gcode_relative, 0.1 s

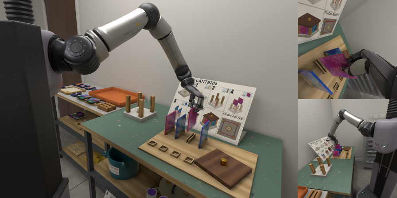R 210 -607 164, -20 16 -97, -63 -78 0, 1, tips 13 34 104, 18 47 105, 4 47 104, -9 34 56. Base. Camera -489 -349 438, 95 -6 -31, -5 -100 4

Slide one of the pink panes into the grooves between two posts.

G91 G1 X15.8 Y10.3 Z18.3 A-0.1 B0.2 C4.0 S0.3
